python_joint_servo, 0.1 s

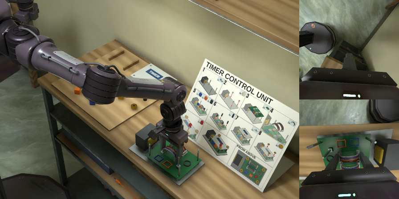R joints 90 92 -121 80 -60 5 -94, 315 -609 46, 0 0 -100, 11 99 0, 65. L joints 110 49 -129 107 -64 6 -108, 453 251 137, 0 -1 -100, 96 29 0, 0. Torso joints 762. Base. Camera -636 -1239 1307, 59 45 -66, 61 -80 0
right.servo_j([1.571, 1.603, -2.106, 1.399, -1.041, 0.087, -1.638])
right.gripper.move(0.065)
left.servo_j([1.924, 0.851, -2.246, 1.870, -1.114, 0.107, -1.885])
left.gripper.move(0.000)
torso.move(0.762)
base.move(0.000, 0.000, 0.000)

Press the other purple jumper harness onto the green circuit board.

right.servo_j([1.532, 1.562, -2.137, 1.365, -0.976, 0.117, -1.619])
right.gripper.move(0.055)
left.servo_j([1.921, 0.842, -2.244, 1.863, -1.115, 0.111, -1.883])
